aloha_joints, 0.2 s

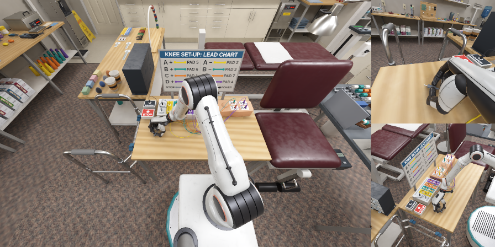R joints -21 54 99 72 47 -112, 522 382 -1, -37 25 -89, 55 83 1, 0, tips 25 52 153, 26 79 156, 9 62 93, -14 58 84, -30 58 75. Torso joints 562. Base. Head 0 54. Camera 15 158 858, 58 0 -81, 0 -100 0
[-0.373, 0.939, 1.721, 1.251, 0.812, -1.953, 0.00, 0.025, 0.052, 0.153, 0.026, 0.079, 0.156, 0.009, 0.062, 0.093, -0.014, 0.058, 0.084, -0.030, 0.058, 0.075, 0.562, 0.000, 0.000, 0.000, 0.001, 0.951]

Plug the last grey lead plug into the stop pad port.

[-0.382, 0.877, 1.757, 1.245, 0.791, -1.950, 0.00, 0.027, 0.068, 0.146, 0.030, 0.064, 0.148, 0.009, 0.064, 0.091, -0.014, 0.059, 0.081, -0.030, 0.059, 0.074, 0.562, 0.000, 0.000, 0.000, 0.000, 0.951]
